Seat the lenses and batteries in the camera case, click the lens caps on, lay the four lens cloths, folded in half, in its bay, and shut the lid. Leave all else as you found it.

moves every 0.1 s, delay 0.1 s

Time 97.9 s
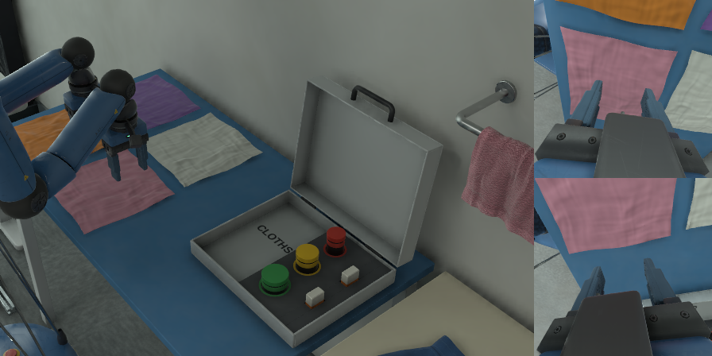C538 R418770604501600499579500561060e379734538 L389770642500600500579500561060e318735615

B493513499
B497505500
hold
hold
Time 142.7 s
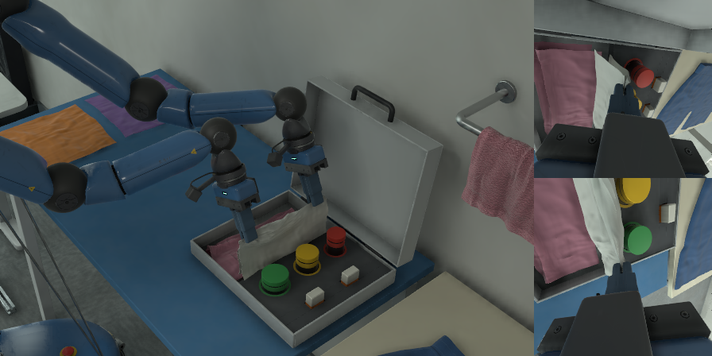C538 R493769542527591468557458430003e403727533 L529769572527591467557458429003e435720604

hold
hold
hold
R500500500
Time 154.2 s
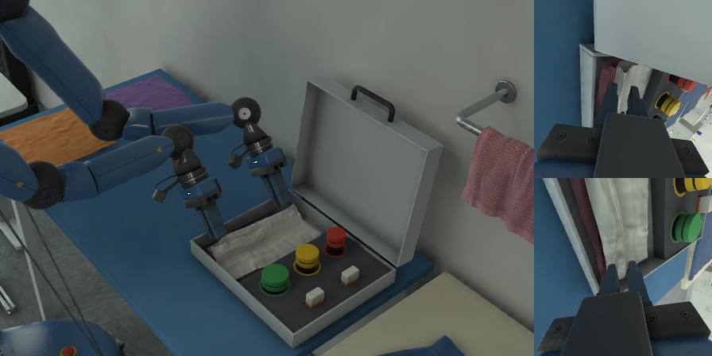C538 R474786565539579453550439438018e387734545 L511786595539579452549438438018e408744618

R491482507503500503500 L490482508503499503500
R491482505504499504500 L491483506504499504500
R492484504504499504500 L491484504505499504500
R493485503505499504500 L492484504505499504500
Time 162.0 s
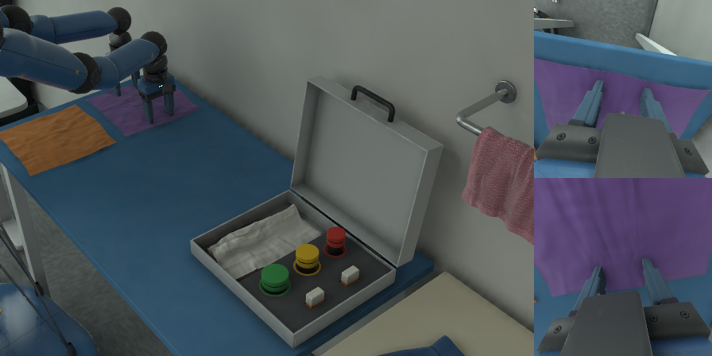C538 R425800707500600500579500561057e391723637 L396800745500600500579500561056e338720695

hold
R500502500500500500497 L500502500500500500497
hold
R500502500500500500497 L500502500500500500497
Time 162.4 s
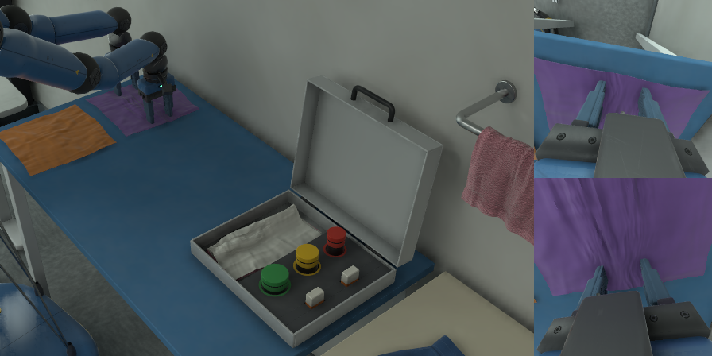C538 R425800707500600500579500561051e391723637 L396800744500600500579500561051e338720695

hold
R500502500500500500497 L500502500500500500497
hold
R500502500500500500497 L500502500500500500497
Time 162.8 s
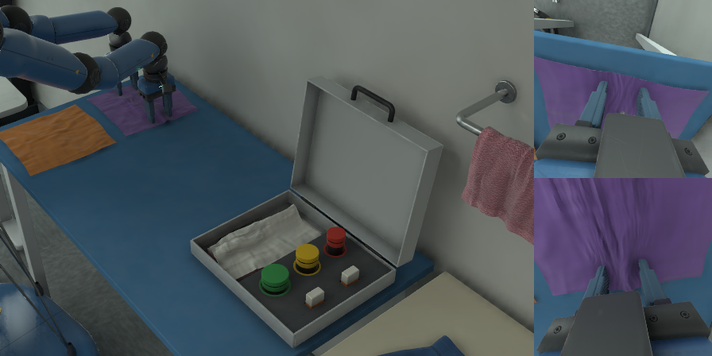C538 R425800707500600500579500561046e391723637 L396800744500600500579500561046e338720695

hold
R500502500500500500497 L500502500500500500497
hold
R500502500500501500497 L500502500500500500497
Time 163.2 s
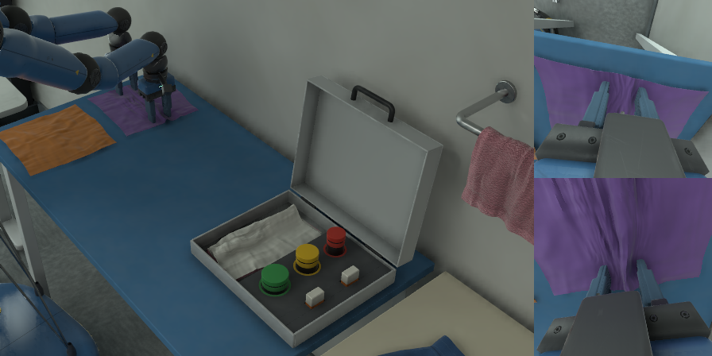C538 R425800707500600500579500561041e391723637 L396800744500600500579500561041e338720695

hold
R500502500500500500497 L500502500500500500497
hold
R500502500500500500497 L500502501500500500497
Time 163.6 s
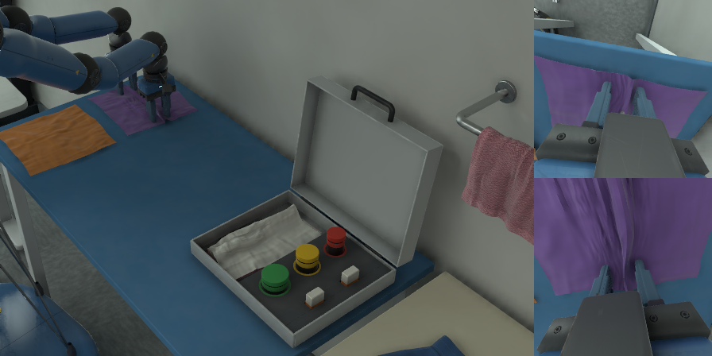C538 R425800707500600500579500561036e391723637 L396800744500600500579500561035e337720695

hold
R500502500500500500497 L500502500500500500497
hold
R500502500500500500497 L500502500500500500497
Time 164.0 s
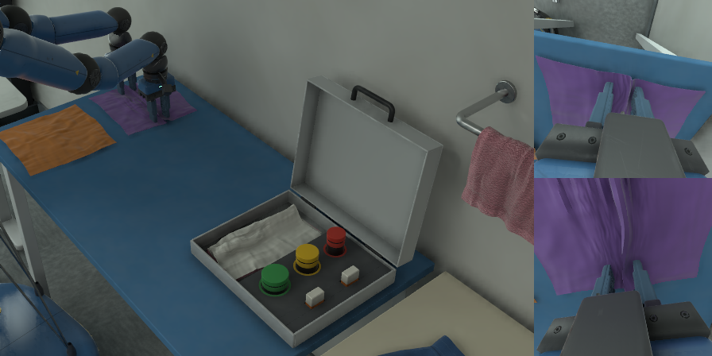C538 R425800707500600500579500561031e391723637 L396800744500600500579500561030e338720695

hold
R500502500500500500497 L500502500500500500497
hold
R500502500500500500497 L500502500500500500497
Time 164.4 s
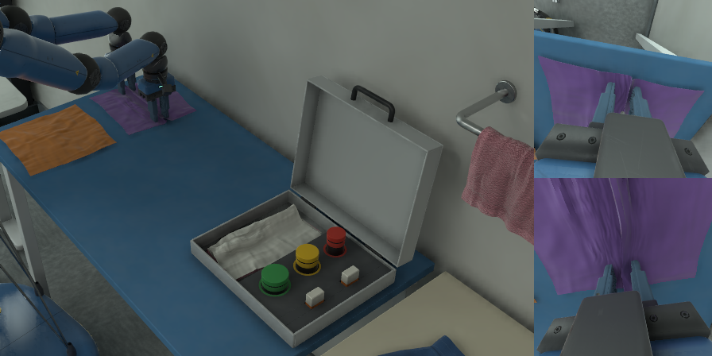C538 R425800707500600500579500561026e391723637 L396800744500600500579500561025e338720695

hold
R500502500500500500497 L500502500500500500497
hold
R500502500500500500497 L500502500500500500497
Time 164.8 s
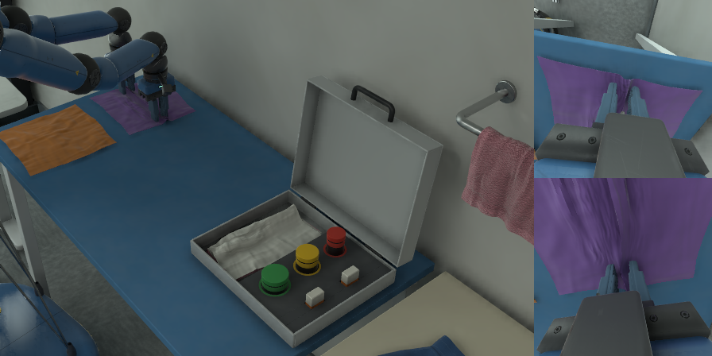C538 R425800707500600500579500561020e391723637 L396800744500600500579500561020e337720695

hold
R501502500499501500497 L500502500500500500497
hold
R500502500500500499497 L500502501500500500497
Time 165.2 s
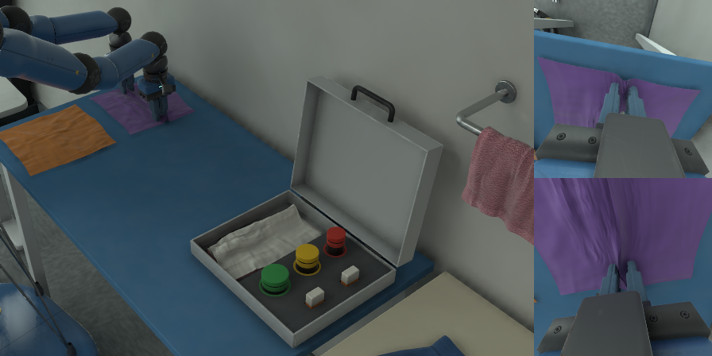C538 R425800707500600500579500561015e392722637 L396800744500600500579500561015e337720694

hold
R500502500500500500497 L500502500500500500497
hold
R500502500500500500497 L500502500500500500497
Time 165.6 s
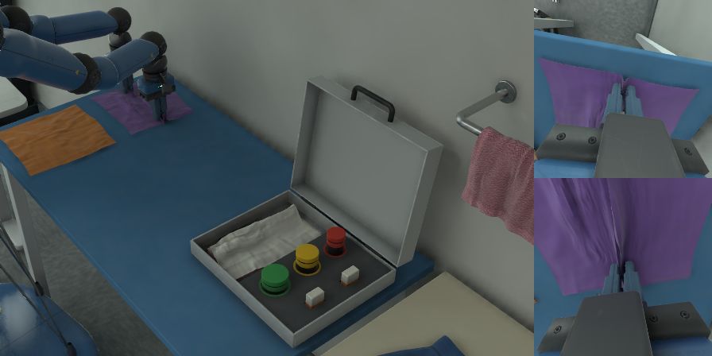C538 R425800707500600500579500561009e391723637 L396800744500600500579500561008e338720695

hold
R500502500500500500497
hold
hold
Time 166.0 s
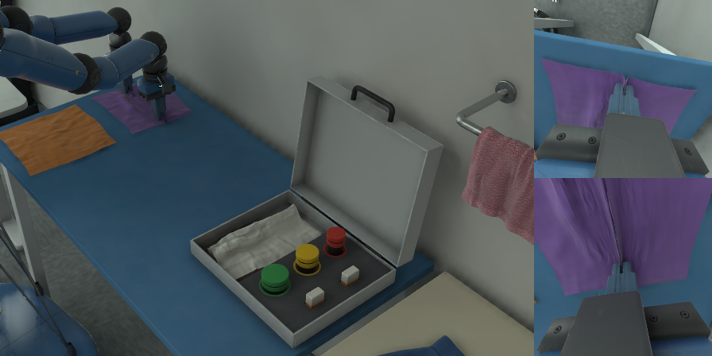C538 R425800707500600500579500561003e391723637 L396800744500600500579500561003e337720694

R500502500500500500508
hold
hold
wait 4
R500502500499500500504 L500502501500500500497
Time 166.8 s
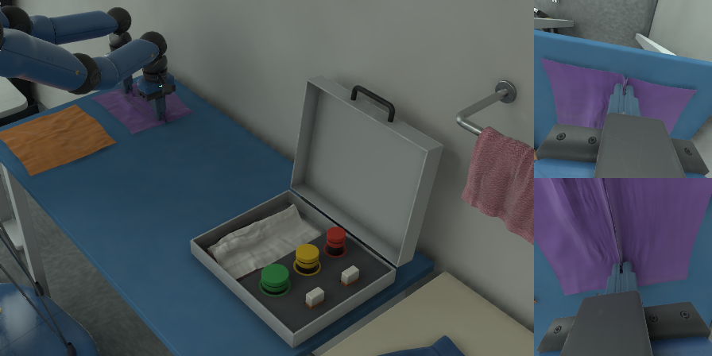C538 R425800707500600500579499561003e391723637 L396800744500600500579500561003e337720694

hold
hold
L500502500500500500504
hold
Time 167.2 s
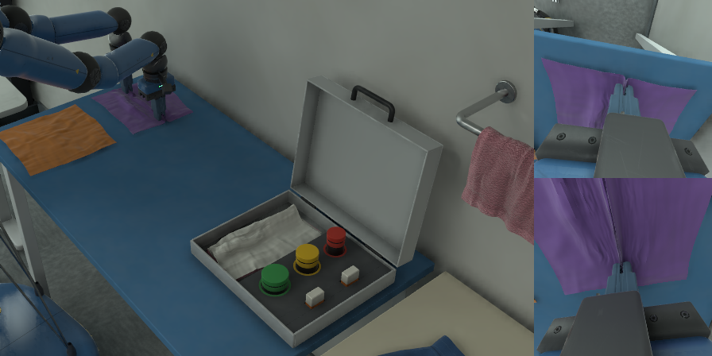C538 R425800707500600500579500561003e391723637 L396800744500600500579500561003e338720695

hold
R500498500501501500500 L500498501
R500494500501501499500 L500494501501500499500
R500488499501500498500 L500488500502500498500
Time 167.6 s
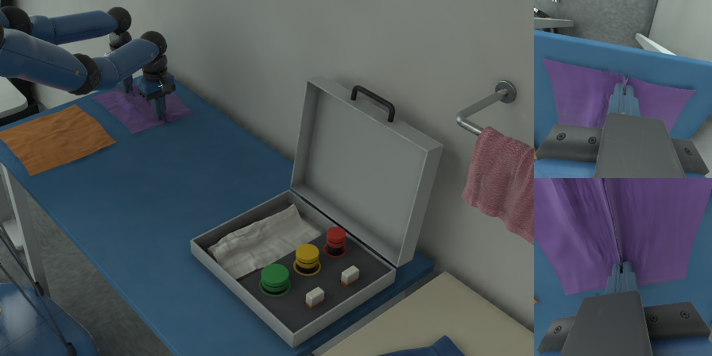C538 R425799707501600501579499561003e391725636 L396799745501600501579499561003e337722694

R500484499502500497500 L499484499502500497500
R500480499503500496500 L499480499502500497500
R499477499503500496500 L499477500503500497500
R500476500503500496500 L499476500503500496500
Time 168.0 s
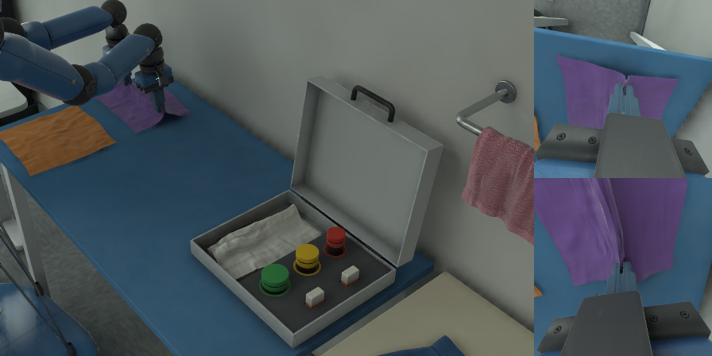C538 R425791707506600505579492561003e388730631 L396791745506600505579493561003e332728690

R500477500502500496500 L499477500503500496500
R500477499502500496500 L499477500503500496500
R499477499503500496500 L499477499503500496500
R497478498504500496500 L498478498504500496500
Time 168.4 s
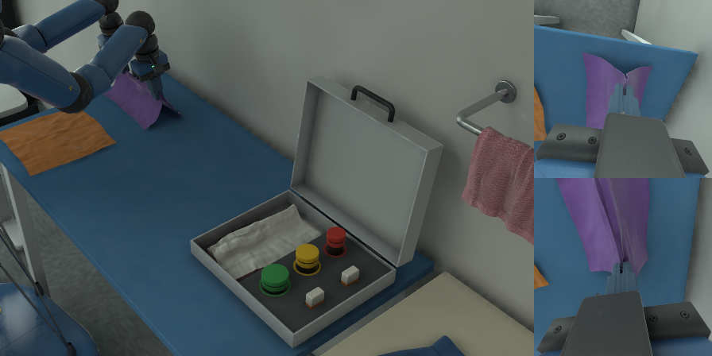C538 R425780707512599509578485560003e386733629 L396780744512599509578485561003e328733687

R496479497504500495500 L496479497504500496500
R495480496504500495500 L494480496504500495500
R493482495504500495500 L493482495504500494500
R493483494504500494500 L492483494504500494500
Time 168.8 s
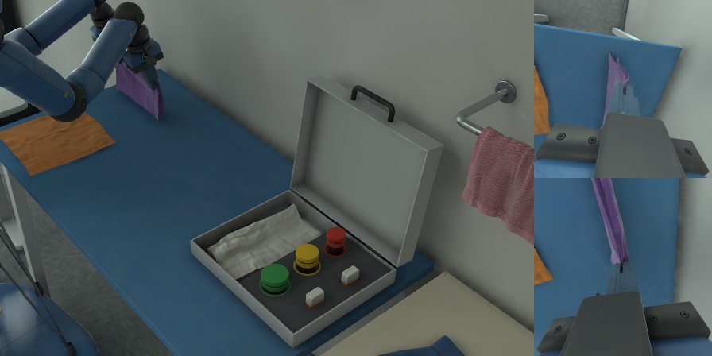C538 R423771705520597515577475559003e382737625 L393771743520597515577475559003e324737684

R492483494504500494500 L492483495505500495500
R492483494505500494500 L493483495505500495500
R493484494505500494500 L493484494504500494500
R493486495503500495500 L493486495504500495500
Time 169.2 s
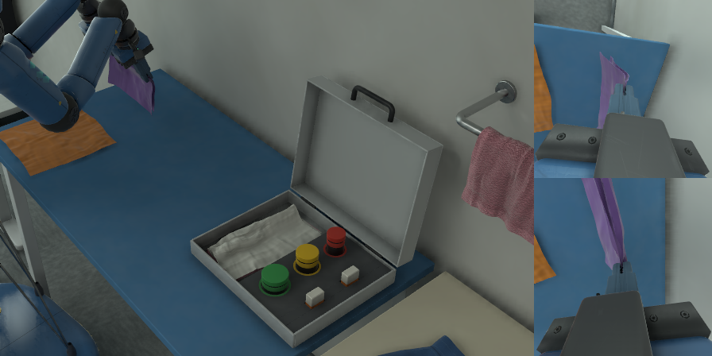C538 R419764702528593522574464557003e378741620 L390764740529593522574464557003e319742679

R494488496503500496500 L494488496504500496500
R496491497502500497500 L496491497502500497500
R497494498502500498500 L497493498501500498500
R499496499501500498500 L499497499501500499500
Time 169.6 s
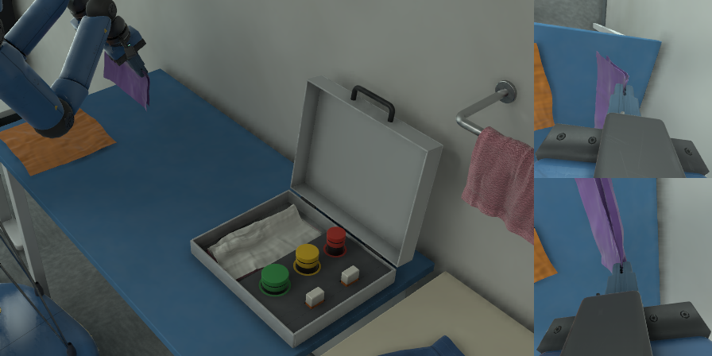C538 R417759701533591526572458555003e376743619 L388759739533591525572459556003e316744677

L500499499
hold
L500500500
hold
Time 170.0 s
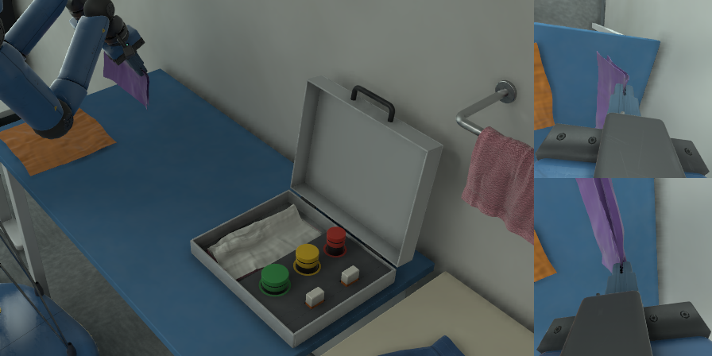C538 R417759701534591526572458555003e375743618 L388759739533591526572458556003e316744677

hold
hold
hold
hold
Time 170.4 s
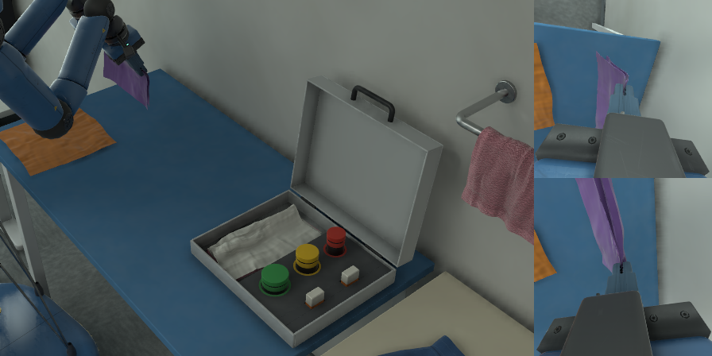C538 R417759701534591526572458555003e376743618 L388759739533591526572458556003e316744677

B500500499
B501498495
B501496486
B502494476
B503492467
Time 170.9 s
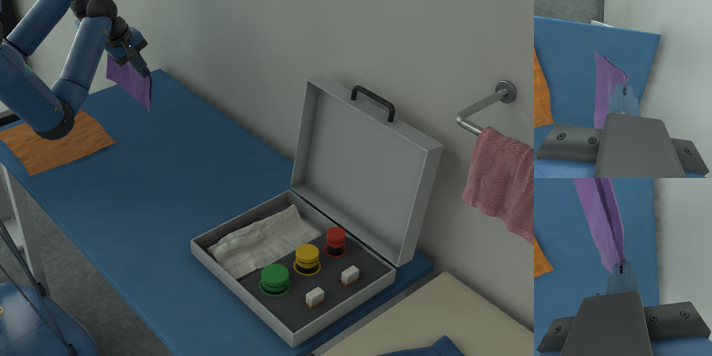C538 R422759696535591524574458553003e378743615 L395759735535591524574458553003e320744676

B504490459
B504487452
B505486445
R500500499 B505484438
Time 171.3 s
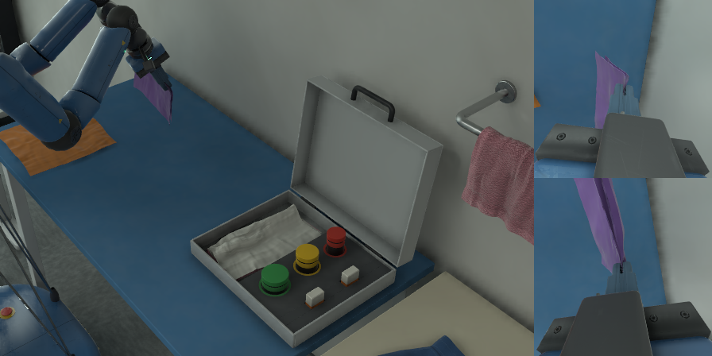C538 R441759676538591519581458541003e385743602 L420759718537591519581458541003e337744671

B505483432
B505482428
B506481425
B506480422
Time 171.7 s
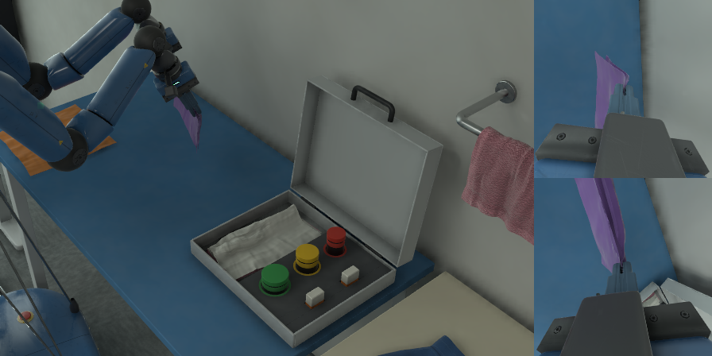C538 R463759641541591510588458522003e392743581 L451759687541591510588458522003e360744659

B506480421
B506480421
B506480423
B506481425
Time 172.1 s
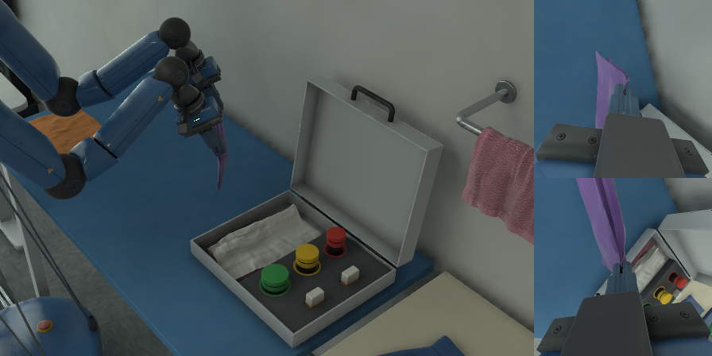C538 R477759597542591500591458500003e394743557 L477759644542591500591458500003e382744640

B505482428
B505483431
B505484437
B505486444
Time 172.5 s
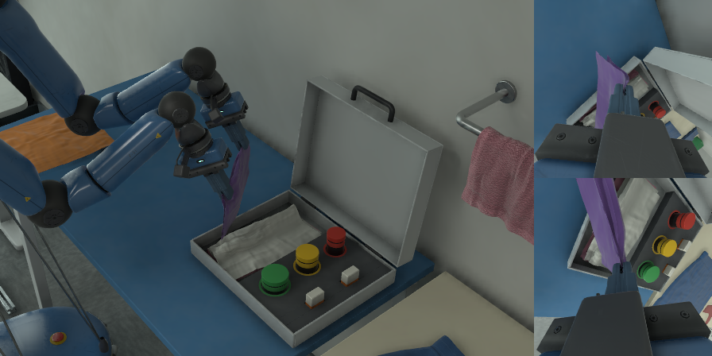C538 R480759557541591491589458481003e390743536 L491759603541591491589458481003e397744619

B504487451
B504489458
B503492466
B502494475
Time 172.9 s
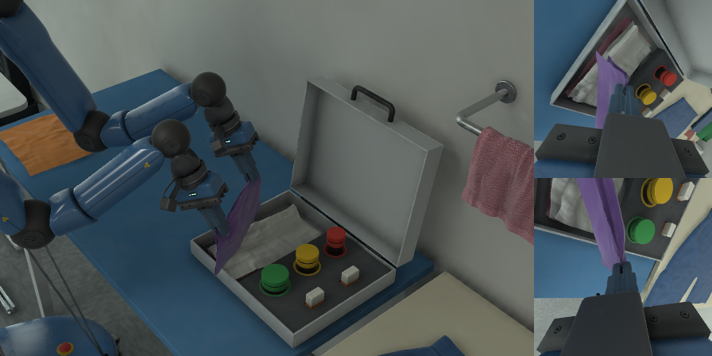C538 R478759532540591485585458469003e386743523 L495759576539591486585458469003e404744605

B501496484
hold
hold
hold
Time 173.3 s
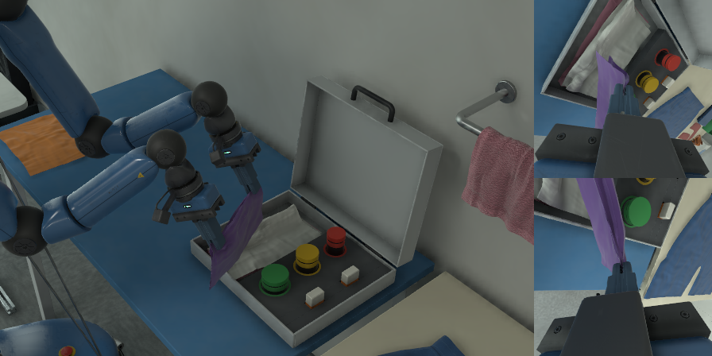C538 R477759527539591484584458467003e385743520 L495759571539591485584458467003e405744602

hold
hold
hold
hold
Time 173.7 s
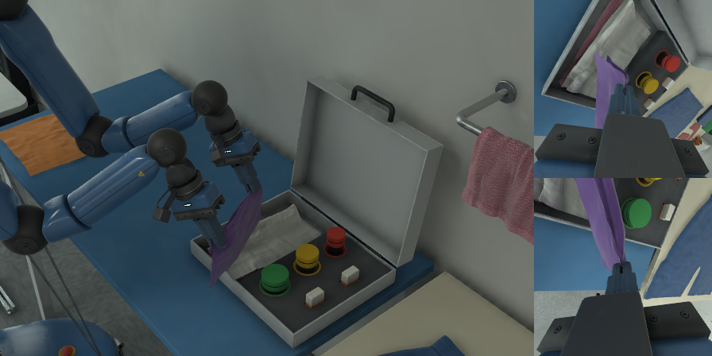C538 R477759527539591484584458467003e385743520 L495759571539591485584458467003e405744602

hold
hold
hold
hold
R501500502500502500500 L503500501500502500500
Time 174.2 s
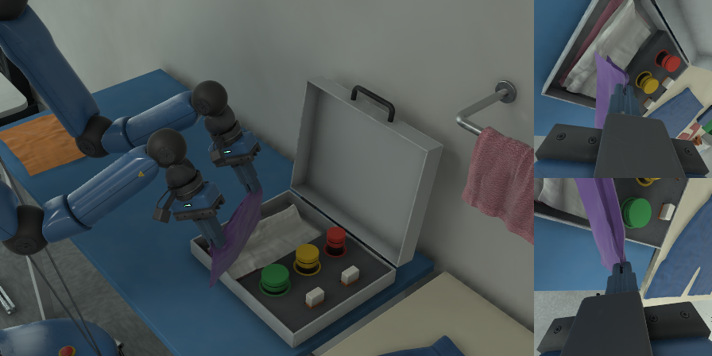C538 R477759527539591484584458467003e385743520 L495759571539591485584458467003e405744602

R502500504500503500500 L507500502500503500500
R504500505500505500500 L512500502500505500500
R505500507500507500500 L515500503500507500500
R507499509500508500500 L519499504500508500500
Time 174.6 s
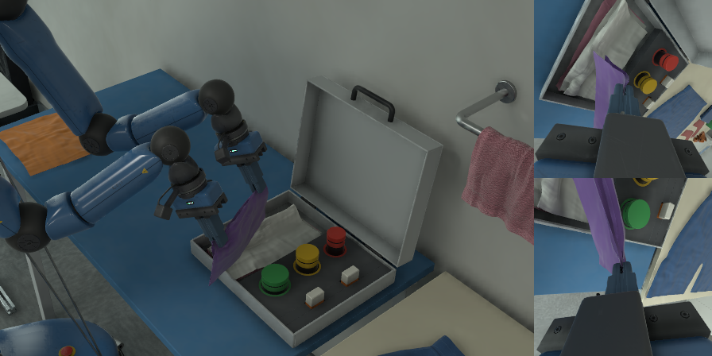C538 R479759529538591481582458461003e387741522 L500759572538591482582458461003e409742602

R508500511500509500500 L521500504500509500500
R508500511500510500500 L522500504500510499500
R508500512500510500500 L522499503500510499500
R508500512500510500500 L522499503500510500500
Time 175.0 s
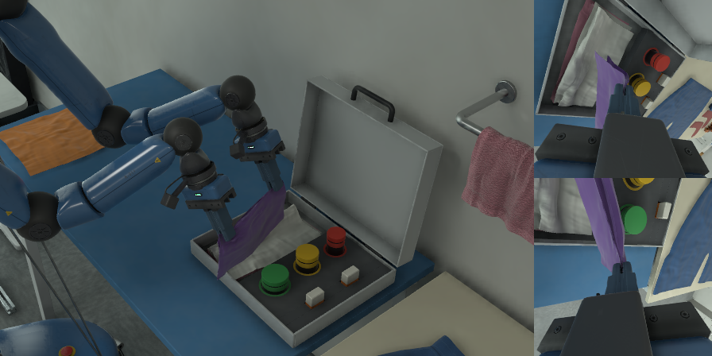C538 R483760534535591476575458449003e392737526 L509760573535591476575458449003e417737603

R508500512500509500500 L522500503500509500500
R509500513500509499500 L521500503500509499500
R509500513500510499500 L521500503500510500500
R509500513500510500500 L521500502500510500500
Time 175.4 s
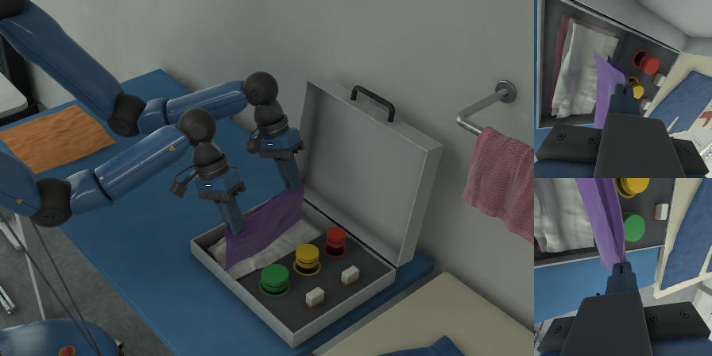C538 R487760540531590470566457439003e397732531 L519760575530591471567458438003e426729604

R510502512501510500500 L521501501500509499500
R510509507501508500500 L519509498500508499500
R510516501500506500500 L517516494500506500500
R509518497 L512518492500504500500
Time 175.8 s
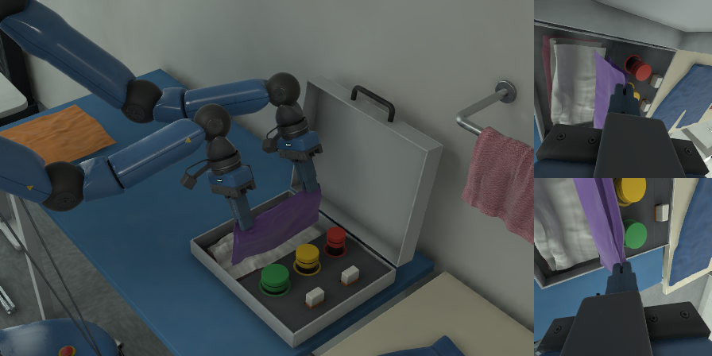C538 R491764543527591467558458431003e402726534 L528764574527591468559458431003e434720604

R506518496500502500500 L508517493
R503515497 L504515496
R501510499 L501510499
R499505500 L500505500
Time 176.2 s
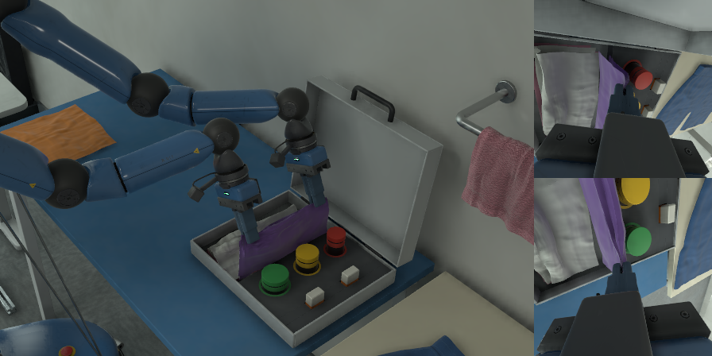C538 R493771542526591466557458430003e404725534 L530771572527591467558458430003e436718604

L499501500500501500500
hold
hold
hold
